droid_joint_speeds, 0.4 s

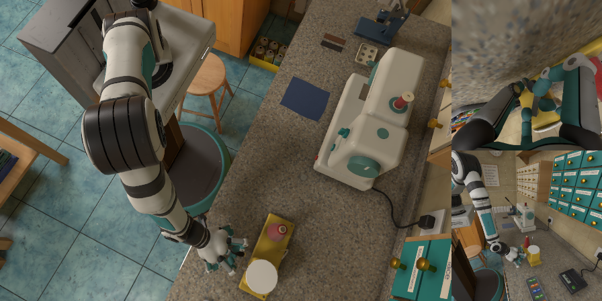R joints 52 56 117 -59 -38 9, 477 -321 31, 67 0 -74, 74 0 67, 23, tips 0 -4 149, 26 -9 108, 16 21 108, -16 22 108, -25 -8 108. Torso joints 881. Camera 452 -336 1013, -14 30 -94, 90 43 0

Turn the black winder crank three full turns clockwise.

[-0.10, -0.36, 0.31, 0.06, 0.04, 0.05, 0.86, 0.000, 0.007, -0.001, 0.000, 0.000, 0.000, 0.000, 0.000, 0.000, 0.000, 0.000, 0.000, 0.000, 0.000, 0.000, 0.000]
